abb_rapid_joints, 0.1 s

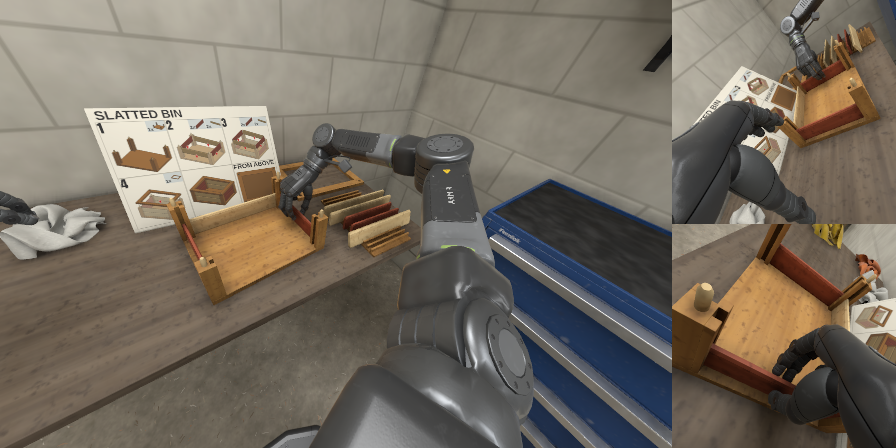R joints -51 110 45 71 144 -75 -85, 478 -459 55, -5 3 -100, 31 95 2, 16, tips 15 32 124, 23 62 125, 6 62 125, -10 41 62, -21 40 57. L joints 88 21 -45 69 105 -82 -44, 578 21 213, 1 -35 -94, -2 94 -35, 96, tips 15 12 123, 21 -106 124, 4 -106 125, -13 -107 122, -28 -104 102. Torso joints 185. Base. Head -54 36. Camera 125 -74 476, 37 -66 -65, -80 -58 13
T_ROB_R: MoveAbsJ [-51.1,110.2,45.3,71.0,144.0,-74.6,-85.1], vmax, fine, tool0;
T_ROB_R: g_MoveTo 15.5;
T_ROB_R: Set_thumb [14.7,31.6,124.4];
T_ROB_R: Set_index [23.2,62.2,125.1];
T_ROB_R: Set_middle [6.1,62.0,125.4];
T_ROB_R: Set_ring [-9.7,40.9,62.2];
T_ROB_R: Set_little [-21.4,39.7,56.6];
T_ROB_L: MoveAbsJ [87.6,21.0,-45.4,68.9,104.9,-81.5,-43.6], vmax, fine, tool0;
T_ROB_L: g_MoveTo 96.0;
T_ROB_L: Set_thumb [15.1,12.0,123.1];
T_ROB_L: Set_index [21.1,-105.7,124.2];
T_ROB_L: Set_middle [4.0,-106.2,125.3];
T_ROB_L: Set_ring [-12.5,-106.9,121.6];
T_ROB_L: Set_little [-28.1,-104.4,102.2];
Set_torso [185.2];
Set_base [0.0,0.0,0.0];
Set_head [-54.5,35.5];

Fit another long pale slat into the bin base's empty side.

T_ROB_R: g_MoveTo 15.9;
T_ROB_R: Set_thumb [14.7,31.4,124.4];
T_ROB_R: Set_index [23.2,62.4,125.1];
T_ROB_R: Set_middle [6.1,62.1,125.4];
T_ROB_R: Set_ring [-9.7,40.7,64.5];
T_ROB_R: Set_little [-21.6,39.4,59.3];
Set_base [0.2,0.2,0.0];
Set_head [-54.4,35.5];
